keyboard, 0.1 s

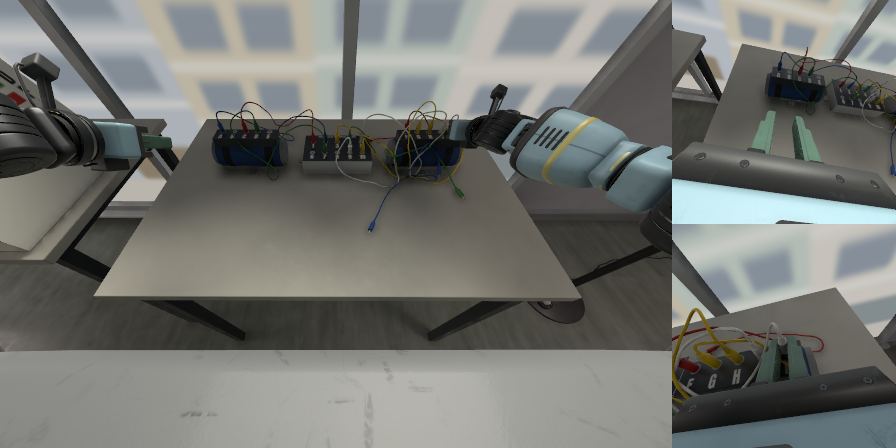R 356 372 625, 1 47 88, 100 0 -1, 12. L -345 256 380, 8 58 81, 100 0 -9, 25. Base. Head 0 54. Camera 1302, 0 81 59, 100 0 0

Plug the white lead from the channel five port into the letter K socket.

R> f4 x12
